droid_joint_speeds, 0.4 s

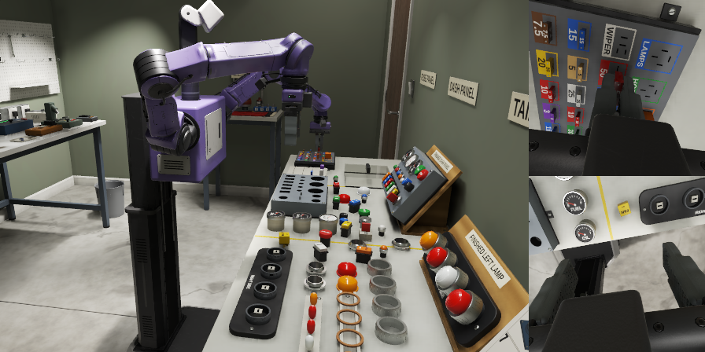R joints 168 51 32 103 -9 -117 70, 430 -310 304, 0 0 -100, 0 -100 0, 94. L joints 137 33 -29 71 17 -68 67, 469 616 70, 0 0 -100, 100 0 0, 8. Torso joints 710. Base. Camera 535 -1384 520, -16 94 -29, 99 17 1

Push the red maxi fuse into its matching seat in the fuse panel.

[0.00, 0.00, 0.00, 0.00, 0.00, 0.00, 0.00, 0.00, -0.06, 0.02, 0.02, -0.01, -0.01, 0.06, -0.02, 1.00, 0.000, 0.000, 0.000, 0.000]
